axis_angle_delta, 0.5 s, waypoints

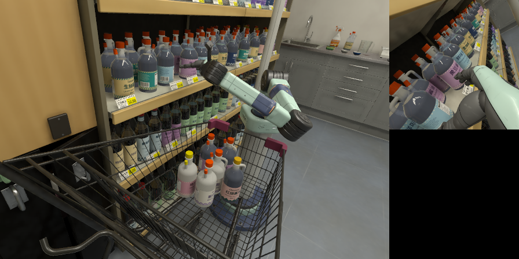R 89 -462 1053, -63 -75 -22, -77 64 0, 96, tips 15 -12 123, 21 106 124, 4 106 125, -12 107 122, -28 105 102. Camera 1114 -529 1311, -85 10 -51, 6 99 9

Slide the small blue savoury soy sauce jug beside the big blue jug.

position: 2.1 2.5 0.7; rotation: 0.16 -0.14 -0.98 0.1; thumb: 0.0 0.0 0.0; index: 0.0 0.0 0.0; middle: 0.0 0.0 0.0; ring: 0.0 0.0 0.0; little: 0.0 0.0 0.0
